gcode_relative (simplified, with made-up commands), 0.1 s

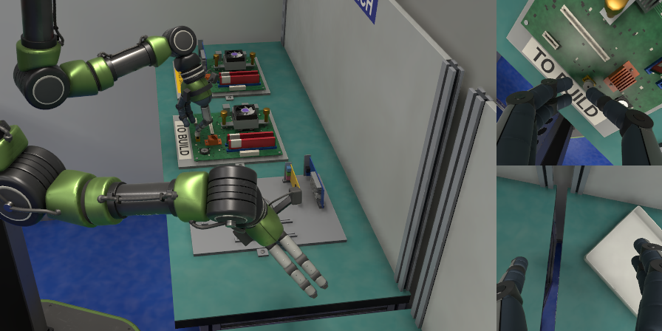R 697 -105 166, 60 13 -79, 52 -81 26, 126, tips 0 -75 146, 12 74 147, -12 74 147. L 301 440 58, -14 15 -98, 90 -40 -19, 16, tips 0 17 146, 12 -16 147, -12 -16 146. Base. Camera 806 -868 920, -21 79 -58, 96 27 2

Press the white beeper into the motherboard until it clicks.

T2 G91 G1 X0.2 Y-0.2 Z-2.7 A0.0 B0.0 C0.0 S15.9
